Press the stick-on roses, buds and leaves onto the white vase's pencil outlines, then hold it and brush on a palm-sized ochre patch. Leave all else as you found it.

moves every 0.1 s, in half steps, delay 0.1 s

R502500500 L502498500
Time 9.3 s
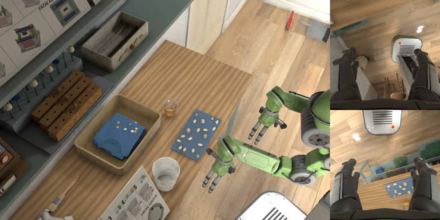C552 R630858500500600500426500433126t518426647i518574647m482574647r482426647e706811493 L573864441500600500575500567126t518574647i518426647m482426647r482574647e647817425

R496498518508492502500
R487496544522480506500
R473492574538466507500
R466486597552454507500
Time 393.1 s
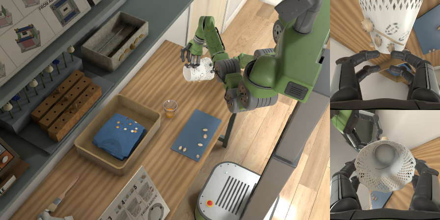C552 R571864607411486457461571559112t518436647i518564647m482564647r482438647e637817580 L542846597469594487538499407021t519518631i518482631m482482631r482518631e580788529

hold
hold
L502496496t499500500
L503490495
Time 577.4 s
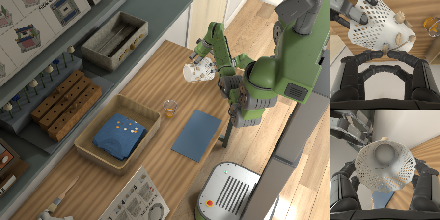C552 R571864606411486457461573556112t518436647i518564647m482564647r482438647e639829570 L554843604472594521439499421008t519511631i518488631m482494631r482506631e585799516

L496514495500496500500
L495518497500496500500
L497512497
L500504497500498500500
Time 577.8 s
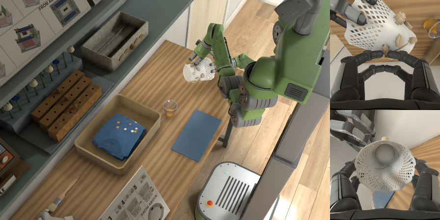C552 R571864606411486457461573556112t518436647i518564647m482564647r482438647e639829570 L553846604472594520440499420008t519511631i518488631m482494631r482506631e585800516

hold
hold
Lt500496498i500505497m500505497r500495497
Lt500499499i500502499m500502499r500498499
Lt500501500i500499500m500499500r500501500
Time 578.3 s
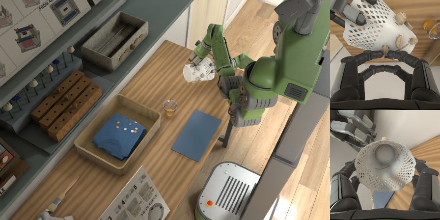C552 R571864606411486457461573556112t518436647i518564647m482564647r482438647e639829570 L554846604472594519441499419008t519512630i518488631m482494631r482507631e585800516

L500498497t500502500m500499500r500501500
L500492497t500502500i500497500m500498500r500502500
R500498497 L502486499t500503500i500497500m500498499r500502499
L506488508t500505500i500494500m500492499r500508499
L512494514t500505500i500494500m500490500r500510500
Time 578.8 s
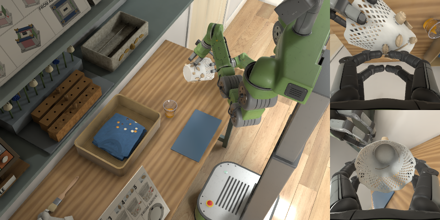C552 R571864606411486457461573556112t518436647i518564647m482564647r482438647e639829571 L554845604472594520441499419015t519516631i518485631m482490631r482510631e585799517

L510502512t500503500i500497500
L504506505m500495500
L500508497
L500506494t500499500
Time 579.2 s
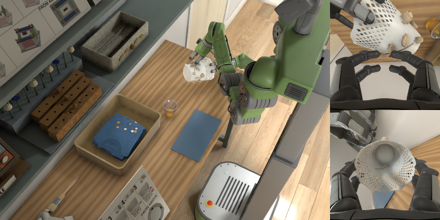C552 R571864606411486457461573556112t518436647i518564647m482564647r482438647e639829571 L555846606472594519441499419021t519519630i518481631m482482631r482518631e585798519

hold
hold
L500496497t499500501
L500490497
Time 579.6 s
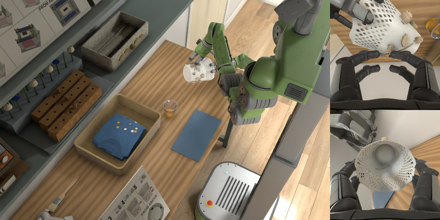C552 R571864606411486457462573556112t518436647i518564647m482564647r482438647e639829571 L555846606472594519441499419021t519518630i518482631m482482631r482518631e585799518

L497492490t499500501
L496498483
L497506484
L499508493t501500500
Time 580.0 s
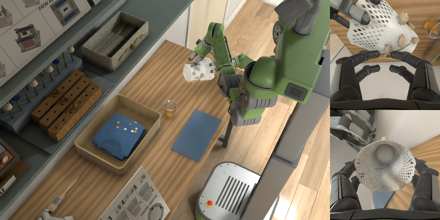C552 R571864606411486457461573556112t518436647i518564647m482564647r482438647e639829571 L554845604472594520441499419021t518518631i518482631m482482631r482518631e585799517

L500506497
hold
hold
hold
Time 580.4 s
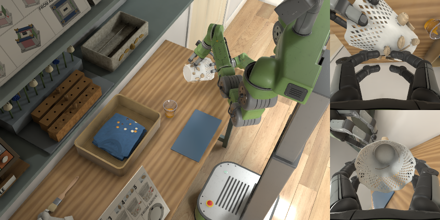C552 R571864606411486457461573556112t518436647i518564647m482564647r482438647e639829571 L554847604472594520441499419021t519518631i518482631m482482631r482518631e585800517

hold
L504498499
L506496500
L504496502
hold
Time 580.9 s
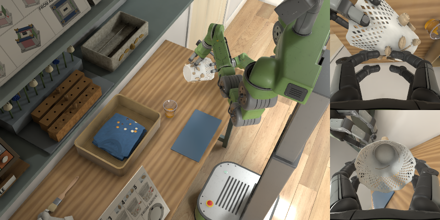C552 R571864606411486457461573556112t518436647i518564647m482564647r482438647e639829571 L555846605472594520441499419021t519518631i518482631m482482631r482518631e585799517

hold
Lt499499499
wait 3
L502498499
hold
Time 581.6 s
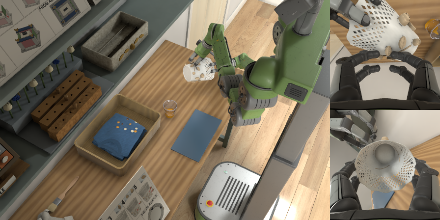C552 R571864606411486457461573556112t518436647i518564647m482564647r482438647e639829571 L555846605472594520441499419021t518518630i518482631m482482631r482518631e585799517

hold
Rt500527503i499457501
hold
L500498494
L499500493t501499500
hold
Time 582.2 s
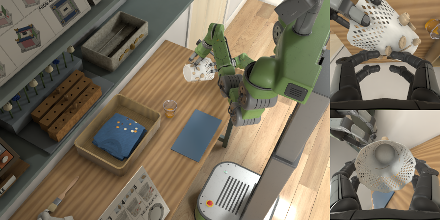C552 R571864606411486457461573556112t519436647i518564647m482564647r482438647e639829571 L555846605472594520441499419021t518518630i518482631m482482631r482518631e585800517

hold
L502498499
L503498500
L504498499
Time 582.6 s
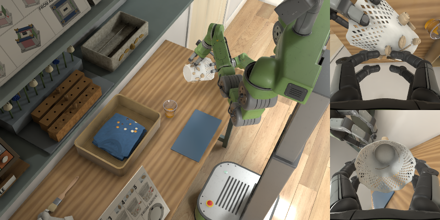C552 R571864606411486457461573556112t519436647i518564647m482564647r482438647e639829571 L554846605472594520441499419021t519518631i518482631m482482631r482518631e585799517

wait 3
Lt499499500
hold
hold
L499500496
L496498493
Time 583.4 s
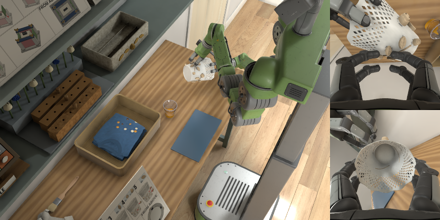C552 R571864606411486457461573556112t519436647i518564647m482564647r482438647e639829571 L555846605472594519441499419021t518518631i518482631m482482631r482518631e585799517

L496492493
L499482493
L499476493t501500500
L495474488500502500500
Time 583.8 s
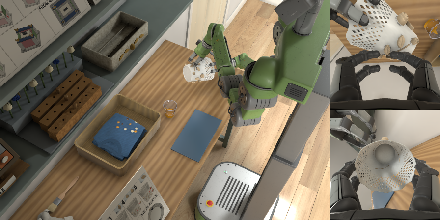C552 R571864606411486457461573556112t519436647i518564647m482564647r482438647e639829571 L554845604472594520441499419020t518518631i518482631m482482631r482518631e585799517

L485476470499504498500
R496496495 L474480448497506497500
R473488489 L464494423496508493500
R443480483 L457504406496510493500
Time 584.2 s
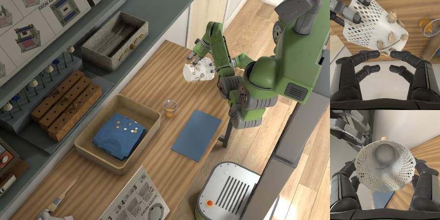C552 R571864606411486457461573556112t519436647i518564647m482564647r482438647e639829571 L551841599474594520439499421020t519517631i518482631m482482631r482518631e584799513

R412472480 L455518397495510491500
R393470478 L455526397495510491500
R384466478 L457534400494512490500
R383464473 L460538400492512491500
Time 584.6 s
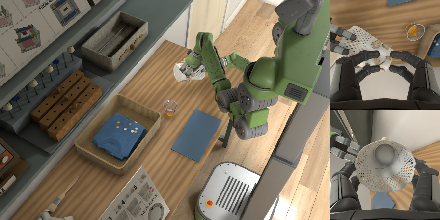C552 R551858602411486456461573556112t519436647i518564647m482564647r482438647e634828569 L541845577482596519432502426020t519517631i518482631m482482631r482518631e581805495

R385462466 L464540402492512491500
R389462458 L466542401492512491500
R395460447 L467544402491514492500
R399458439 L468546401489514493500
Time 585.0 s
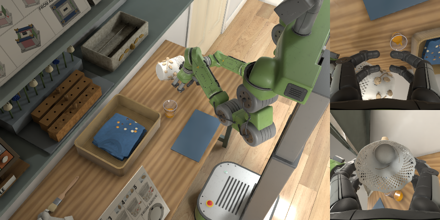C552 R528852596411486456461573556112t519436647i518564647m482564647r482438647e628827569 L534853558490598516426503433020t519517631i518482631m482482631r482518631e582809484

R400458438 L468548401489514493500
R404460442e461482497 L468548401488514495500e504526471
R424468457 L468546404488516495500
R448478473 L467546405486514496500
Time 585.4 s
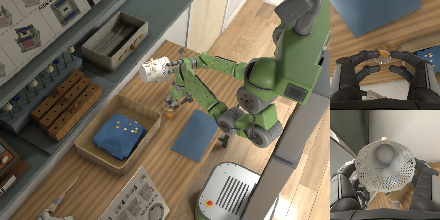C552 R508844584411486457461573556112t519436647i518564647m482564647r482438647e621824568 L527863537496600509419502441020t519517631i518482631m482482631r482518631e583814477

R474488488 L468544409487512498500
L470540415489512496500
L477528433493510498500
L485518455494506500500
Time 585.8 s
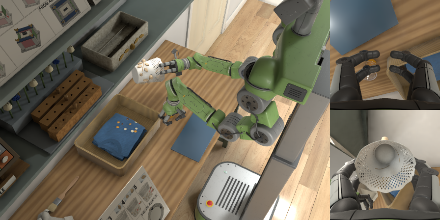C552 R503842582411486457461573556112t519436647i518564647m482564647r482438647e619824568 L521872519500600502414501448020t519517631i518482631m482482631r482518631e584817473

L495508478
R502496499 L499502493
hold
hold
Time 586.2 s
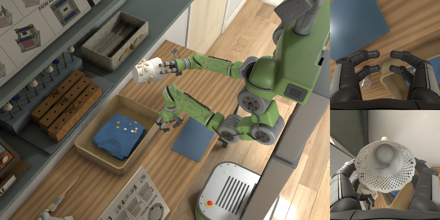C552 R503842582411486457461573556112t519436647i518564647m482564647r482438647e619824568 L519874515500600500413500450020t519517631i518482631m482482631r482518631e584817473

hold
hold
R503498500 L501498502
R504498502 L503498503
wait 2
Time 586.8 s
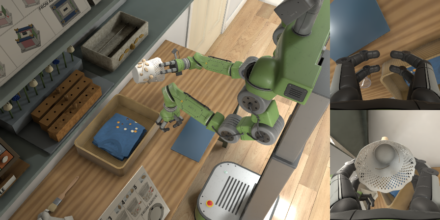C552 R503842582411486457461573556112t519436647i518564647m482564647r482438647e619824568 L519874516500600500414500450020t519517631i518482631m482482631r482518631e584817473

L502498499
hold
R502492499e498494501 L502494499e498498501
R502480499e498482501 L502482499e498486501
R502468499e498472501 L502470499e498472501
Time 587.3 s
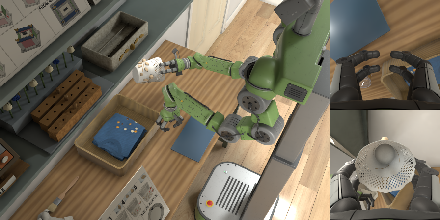C552 R503842582411486457461573556112t519436647i518564647m482564647r482438647e619823568 L519873516500600500414500450020t519517631i518482631m482482631r482518631e584817473

R503468497e498468501 L502470499e498468501
R503480497e498478501 L503482497
hold
L502498499
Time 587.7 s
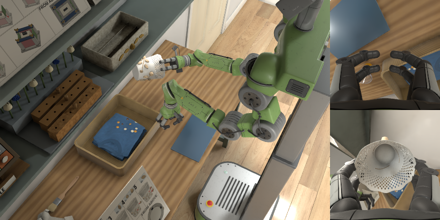C552 R503837582411486457461573556112t519436647i518564647m482564647r482438647e619818568 L519868516500600500414500450020t519517631i518482631m482482631r482518631e583812473

hold
hold
hold
B499502497
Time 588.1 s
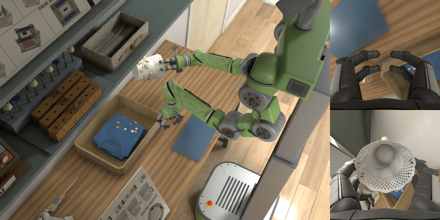C552 R503837582411486457461573556112t519436647i518564647m482564647r482438647e619818568 L519868516500600500414500450020t519517631i518482631m482482631r482518631e583812473

B496507491
B492514483
B488522475
B485529466
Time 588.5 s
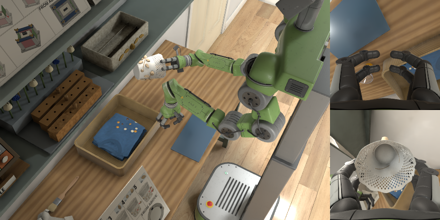C552 R506837583410486460463574557112t519436647i518564647m482564647r482438647e622818563 L520868516500600499412500453020t519517631i518482631m482482631r482518631e583812470

B481536458
B478542451
B476547445
B474552438
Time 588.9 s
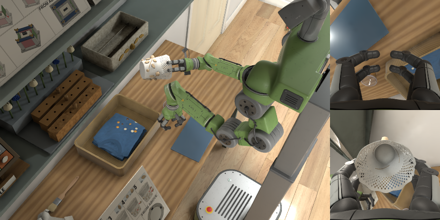C552 R516837580405486471470573561112t519436647i518564647m482564647r482438647e629818546 L522868512500600500407500464020t519517631i518482631m482482631r482518631e578812459

B472557433
B471561429
B470564425
L499500495 B468566422
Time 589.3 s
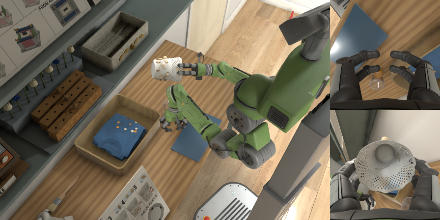C552 R532837576402486490483573566112t519436647i518564647m482564647r482438647e636818520 L524868508500600500402500482020t519517631i518482631m482482631r482518631e568812444

Rt499527503i501457501m501457501r501536501 B467569420
B467569420
Ri501457501m501457501r501536501 B468569420
Ri501457501m501457501r501536501 B468568421
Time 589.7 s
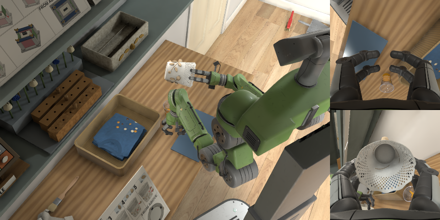C552 R548836566402486512498573568112t519436647i518564647m482564647r482438647e637818488 L526868502500600500400500505020t519517631i518482631m482482631r482518631e554812430

Ri501457501m501457501r501536501 B468566423
Ri501457501m501457501r501536501 B469563426
Ri501457501m501457501r501536501 B471560429
Ri501457501m501457501r501536501 B473557434
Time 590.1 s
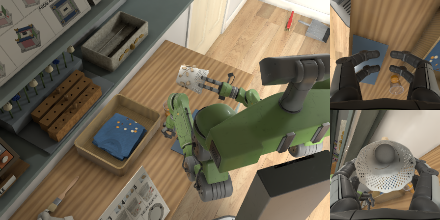C552 R561837554407486533513573567112t519436647i518564647m482564647r482438647e632818460 L526868496500600500404500526020t519517631i518482631m482482631r482518631e538812420

Ri501457501m501457501r501536501 B474552439
Ri501457501m501457501r501536501 B476546445
Ri501457501m501457501r501536501 B479540452
Ri501457501m501457501r501536501 B483534460
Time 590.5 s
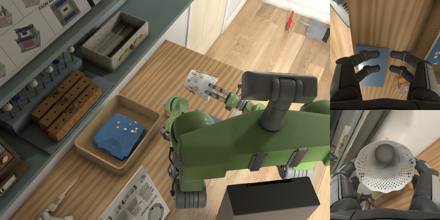C552 R570837543414486549524573564112t519436647i518564647m482564647r482438647e624818439 L525868492500600500409500542020t519517631i518482631m482482631r482518631e525812415

Ri501457501m501457501r501536501 B486528467
Ri501457501m501457501r501536501 B489521475
Ri501457501m501457501r501536501 B492513484
Ri501457501m501457501r501536501 B496506492
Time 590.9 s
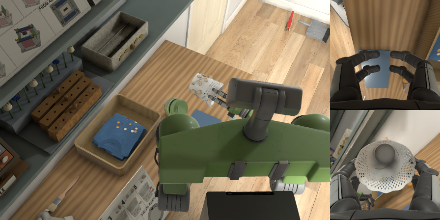C552 R573837537418486556530573561112t519436647i518564647m482564647r482438647e619818430 L524868490500600500413500550020t519517631i518482631m482482631r482518631e519812413

Ri501457501m501457501r501536501
Ri501457501m501457501r501536501
Ri501457501m501457501r501536501
Ri501457501m501457501r501536501
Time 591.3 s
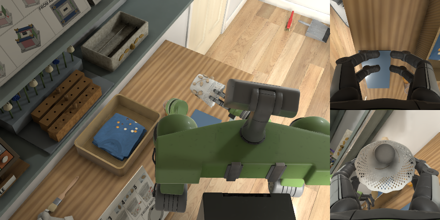C552 R574837537419486557530573561112t519436647i518564647m482564647r482438647e619818429 L525868490500600500414500551020t519517631i518482631m482482631r482518631e519812413

Ri501457501m501457501r501536501
Ri501457501m501457501r501536501
Ri501457501m501457501r501536501
Ri501457501m501457501r501536501
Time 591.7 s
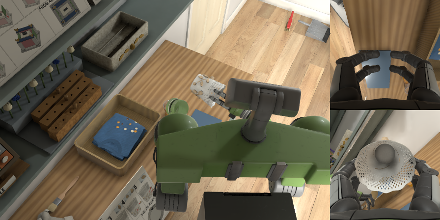C552 R574837536419486557530573561112t519436647i518564647m482564647r482438647e619818429 L524868490500600500414500551020t519517631i518482631m482482631r482518631e519812413

Ri501457501m501457501r501536501
Ri501457501m501457501r502536501
Ri502457501m502457501r502536501 E504499
Ri502457501m502457501r502536501 E524494
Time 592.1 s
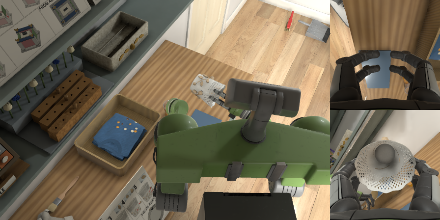C552 R574837536419486557530573561112t519436647i518564647m482564647r482438647e619818429 L524868490500600500414500551020t519517631i518482631m482482631r482518631e519812413

Ri502457501m502457501r502536501 E555486
Ri502457501m502457501r502536501 E591477
Ri502457501m502457501r502536501 E620470
Ri502457501m502457501r502536501 E636466
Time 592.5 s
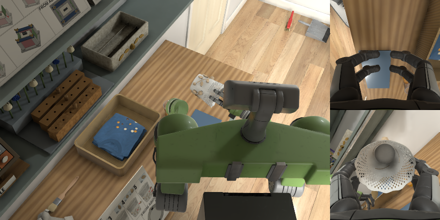C552 R574837536419486557530573561112t519436647i518564647m482564647r482438647e619818429 L524868490500600500414500551020t519517631i518482631m482482631r482518631e519812413

Ri502457501m502457501r502536501 E638465
Ri502457501m502457501r502536501 E623469
Ri502457501m502457501r502536501 E595476
Ri502457501m502457501r502536501 E558486
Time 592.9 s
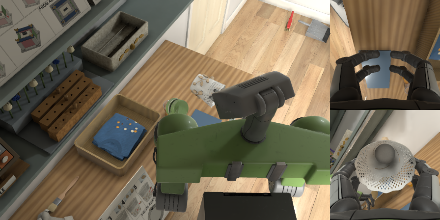C552 R574837536419486557530573561112t519436647i518564647m482564647r482438647e619818429 L524868490500600500414500551020t519517631i518482631m482482631r482518631e519812413

Ri502457501m502457501r502536501
Ri502457501m502457501r502536501
Ri502457501m502457501r502536501
Ri502457501m502457501r502536501
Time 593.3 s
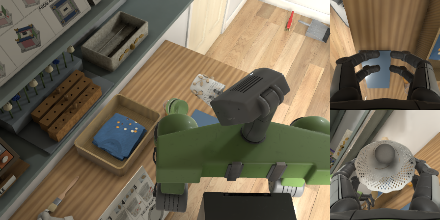C552 R574837536419486557530573561112t519436647i518564647m482564647r482438647e619818429 L524868490500600500414500551020t519517631i518482631m482482631r482518631e519812413

Ri502457501m502457501r502536501
Ri502457501m502457501r502536501
Ri502457501m502457501r502536501 L493498496t500504500i500497500m500497500r500503500
Ri502457501m502457501r502536501 L468500490t500509500i500492500m500491500r500509499
Ri502457501m502457501r502536501 L438504482499500499500t500510500i500491500m500491500r500509500
Ri502457501m502457501r502536501 L407506478496498496500m500493500r500507500
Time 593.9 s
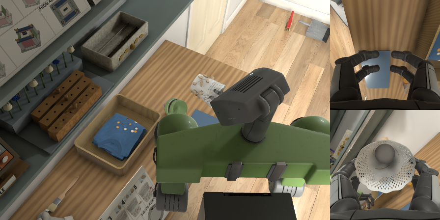C552 R574837536419486557530573561112t519436647i518564647m482564647r482438647e619818429 L520868489500600500414500551031t519524631i518477631m482477631r482523631e518812411

Ri502457501m502457501r502536501 L386504480493498496500
Ri502457501m502457501r502536501 L376502482491498495500
Ri502457501m502457501r502536501 L375502484491498495500
Ri502457501m502457501r502536501 L374502481493498496500
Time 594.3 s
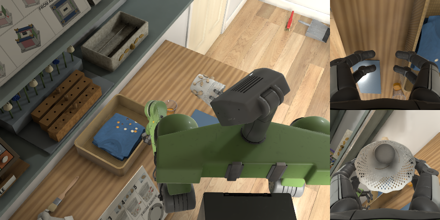C552 R574837536419486557530573561112t519436647i518564647m482564647r482438647e619818429 L501869486504600496413505550040t519528631i518472631m482472631r482528631e515812413

Ri502457501m502457501r502536501 L376502477494498497500
Ri502457501m502457501r502536501 L378502471496500496500
Ri502457501m502457501r502536501 L379504467497500497500
Ri502457501m502457501r502536501 L380506459
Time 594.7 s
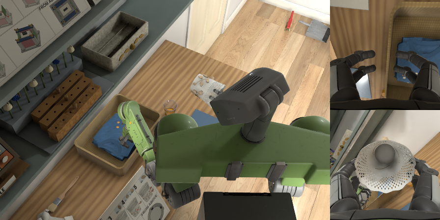C552 R574837536419486557530573561112t519436647i518564647m482564647r482438647e619818429 L473870480509599491413512549040t519528631i518472631m482472631r482528631e505811420

Ri502457501m502457501r502536501 L383510454501500501500
Ri502457501m502457501r502536501 L387512449504502501500
Ri502457501m502457501r502536501 L388514445
Ri502457501m502457501r502536501 L391518442506502505500
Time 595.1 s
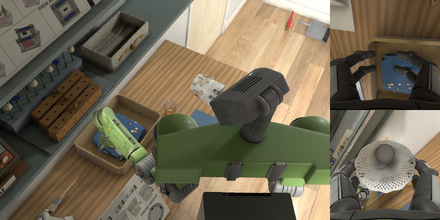C552 R574837536419486557530573561112t519436647i518564647m482564647r482438647e619818429 L449873471510599492414513549040t519528631i518472631m482472631r482528631e496812421

Ri502457501m502457501r502536501 L392520438507502507500
Ri502457501m502457501r502536501 L396524436507502507500
Ri502457501m502457501r502536501 L398526434506500508500
Ri502457501m502457501r502536501 L399532436508500510500
